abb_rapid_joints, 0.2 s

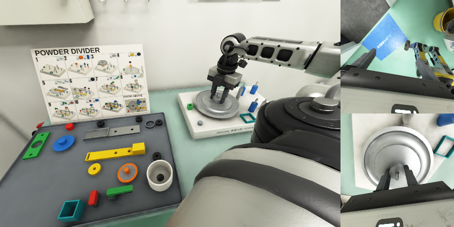R joints 79 108 -81 106 -87 87 -86, 266 -540 91, 0 1 -100, -100 10 0, 37. L joints 73 117 -53 128 -71 101 -165, 216 439 198, 0 0 -100, 0 -100 0, 110. Torso joints 442. Base. Head -47 42. Camera 97 -62 422, 51 -54 -67, -73 -68 0
T_ROB_R: MoveAbsJ [78.8,108.0,-81.2,106.0,-86.9,87.1,-86.3], vmax, fine, tool0;
T_ROB_R: g_MoveTo 37.1;
T_ROB_L: MoveAbsJ [72.5,116.9,-53.5,127.6,-70.9,101.3,-164.8], vmax, fine, tool0;
T_ROB_L: g_MoveTo 110.0;
Set_torso [442.1];
Set_base [0.0,0.0,0.0];
Set_head [-47.1,41.9];

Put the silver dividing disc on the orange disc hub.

T_ROB_R: MoveAbsJ [78.9,108.1,-80.8,106.2,-86.8,87.6,-86.3], vmax, fine, tool0;
T_ROB_R: g_MoveTo 26.3;
T_ROB_L: MoveAbsJ [72.6,117.0,-53.7,127.6,-70.9,101.2,-165.0], vmax, fine, tool0;
